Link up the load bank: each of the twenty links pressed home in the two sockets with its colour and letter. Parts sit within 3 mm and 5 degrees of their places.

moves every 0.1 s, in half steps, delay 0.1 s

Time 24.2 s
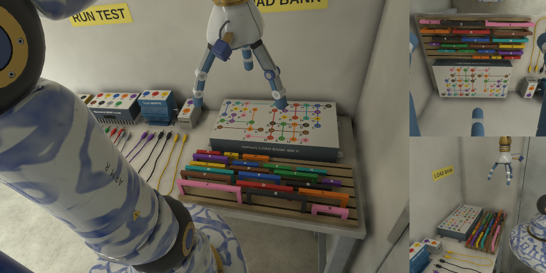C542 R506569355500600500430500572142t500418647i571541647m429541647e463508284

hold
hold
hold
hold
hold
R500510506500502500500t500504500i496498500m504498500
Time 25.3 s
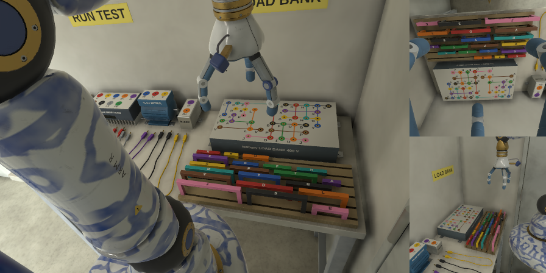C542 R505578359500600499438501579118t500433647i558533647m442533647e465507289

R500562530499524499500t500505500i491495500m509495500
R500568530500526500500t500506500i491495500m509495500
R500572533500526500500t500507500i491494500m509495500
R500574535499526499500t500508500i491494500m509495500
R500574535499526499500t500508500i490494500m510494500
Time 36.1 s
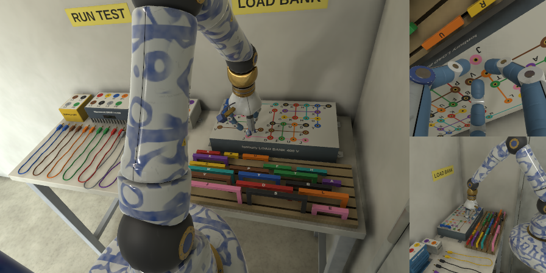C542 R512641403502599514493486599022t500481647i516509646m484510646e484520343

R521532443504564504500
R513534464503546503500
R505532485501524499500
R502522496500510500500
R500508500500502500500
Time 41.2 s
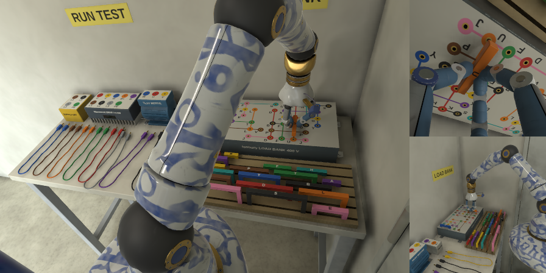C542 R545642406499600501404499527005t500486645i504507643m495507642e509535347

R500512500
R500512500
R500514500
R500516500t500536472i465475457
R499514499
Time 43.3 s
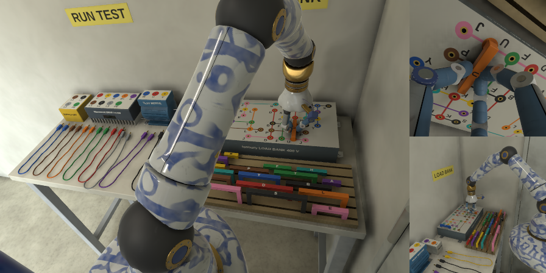C542 R544646406500600501404500527009t500484646i506508645m493509643e509536348

R500500500t500499499i501500499m499501499
Rt500499499i501501499m499501499
R500494500t500498499i502501499m498501499
R499486499m499501500
R490474498500508500500
R480466496501520501500t500498502i509500503m492500504
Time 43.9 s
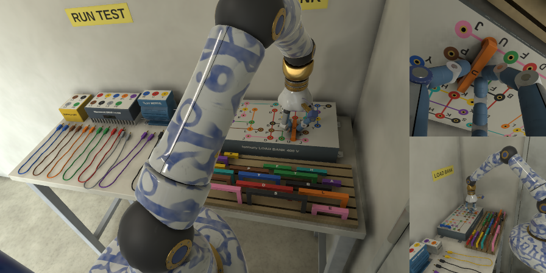C542 R544644406500600501404499527014t500481644i508510644m491510642e508535347

R462470494503538503500i505498502m494498503
R445476490506556503500t500506498i494492496m505493497
R430486488506564503500t500502501i503500501m497500502
R421492488506566503500t500506498i495496497m506496497
R418498488504566504500t500498502i507504503m494503503
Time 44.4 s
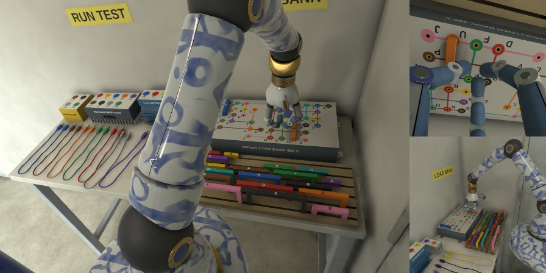C542 R531638404499600506425495566013t500483645i511506644m488507644e497525343

R417500486504566504500
R417504486506564503500
R418510488506564503500m497502501
R424514488505566506500
R430518488505566506500
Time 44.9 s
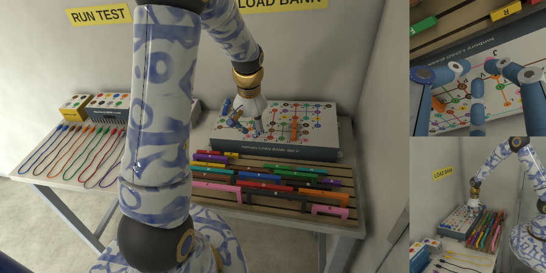C542 R509639401502599512476489596021t500481647i516509646m484509646e482519341

R440524490506566503500
R449532492506562503500
R468536494503544503500
R486534497501524501500
R497520500501510501500
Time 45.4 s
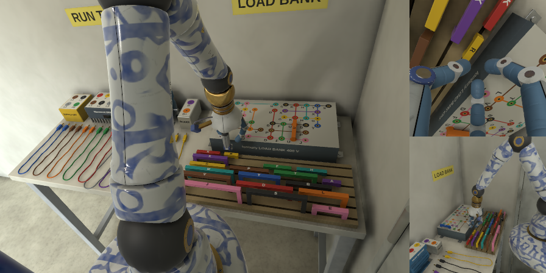C542 R497647399506599515525484595021t500481647i516509646m483510646e474520345

hold
hold
hold
R500520500
R501540501
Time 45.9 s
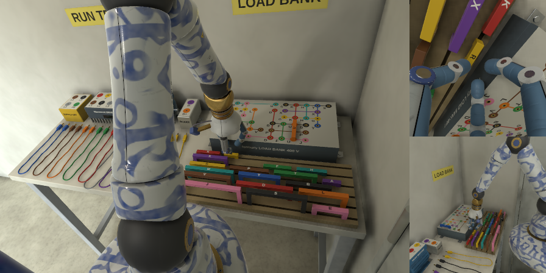C542 R496649399506599515528484595021t500481647i516509646m483510646e475521347

R501542501501500501500
R500528500t500503500i498499500m502499500
R497516497t500505500i496498500m504498500
R499510496t500505500
Rt500499500i496497500m504497500
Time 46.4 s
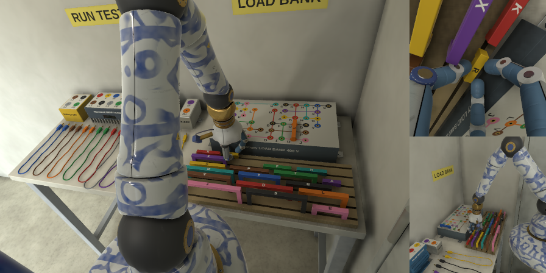C542 R496657399506599516528483595018t500484647i514509647m485509647e477524351

Ri500499500m504496500
Rm505496500
Rm505496500
Rm506496499
Rm506495499
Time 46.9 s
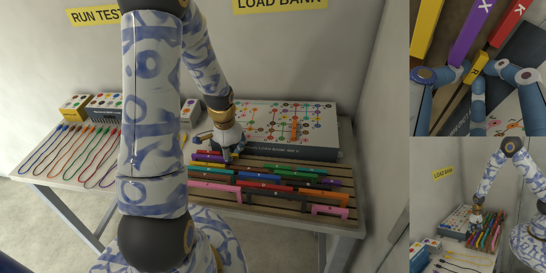C542 R496657399506599516528483595015t500482647i513509647m489507648e477524351

Ri500499500m503497499
Rt500517492i481488488m520487485
R499494499t500531480i465479470m535478465
R499486499t500539469i460476454m541474447
R500474500i464478458m537475453
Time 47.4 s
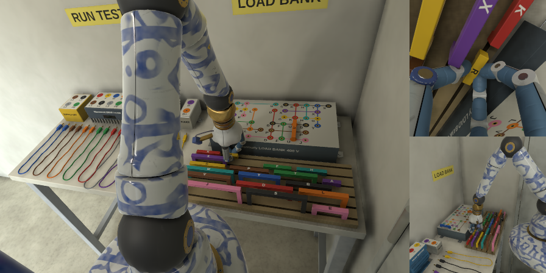C542 R496656399505599516528483595005t500484646i507506644m496505645e477523350

R500466500t500538471i464477458
R501454499t500537472m536474454
R503442506499500499500t500536472
R508430533497500500500
R517430563496500501500
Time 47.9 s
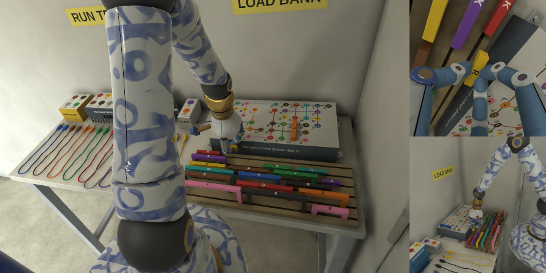C542 R496644400506599515528484595004t500485645i506506643m497506645e473518343

R527450595493500501500
R534474618493500501500e507548573
R535494628494500503500m536473454
R534506623496500501500
R530516608496500501500
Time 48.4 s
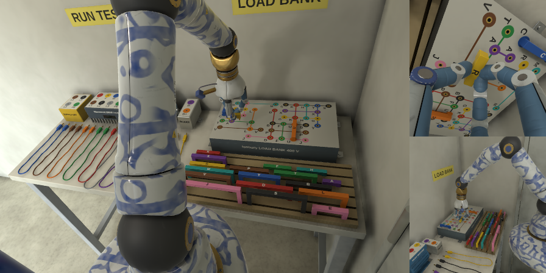C542 R504635427504600509528490595004t500485645i506506643m497506645e476531360

R524520589
R517522560499500501500
R511520533m535472454
R505514514
hold
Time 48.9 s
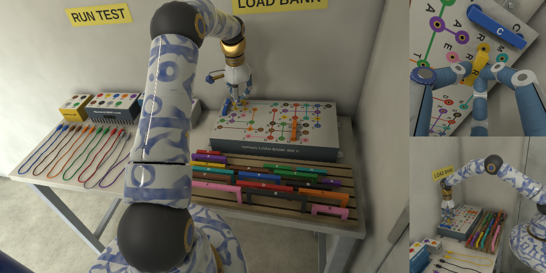C542 R509640444503600506528494596004t500485645i506506643m497506645e480546371

hold
hold
R501502501498502504500
R503506503494508508500
R506508503492510510500m535471455
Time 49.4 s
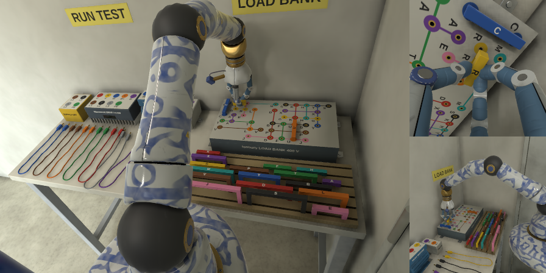C542 R509641445501600505529495595004t500485645i506506643m497506645e482548372

R504512502
R501510501
R500512500
R500512500
R500512500500500500500t501537471m534471455
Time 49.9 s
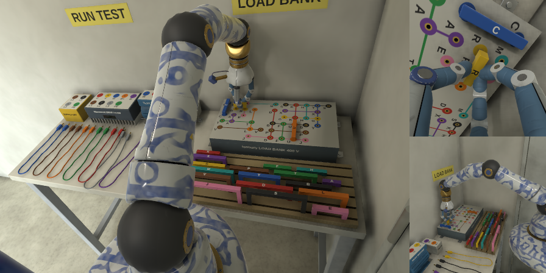C542 R509644445498600502533498594004t500485645i506506643m497506645e483551373

R501514501
R501514501
R501518501
R501522501
R499522501
